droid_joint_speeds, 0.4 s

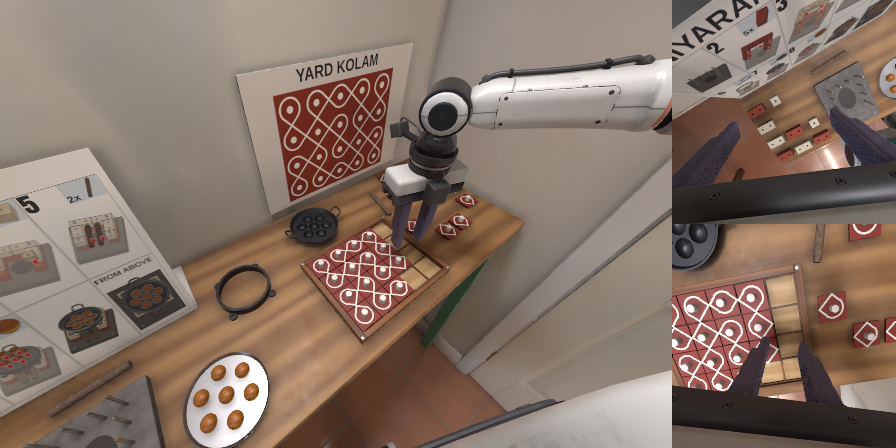R joints 113 52 -117 107 101 -78 47, 447 -261 60, 0 0 -100, 5 -100 0, 40. L joints 31 117 -8 117 123 -100 21, 275 430 238, 0 0 -100, 0 -100 0, 128. Torso joints 329. Base. Head -16 45. Camera 148 -22 450, 68 -19 -71, -27 -96 0

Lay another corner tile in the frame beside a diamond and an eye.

[-0.15, -0.01, 0.04, -0.58, 0.03, -0.04, -0.52, 0.68, 0.00, 0.00, 0.00, 0.00, 0.00, 0.00, 0.00, 0.00, 0.000, 0.000, 0.000, 0.000, 0.00, 0.00]
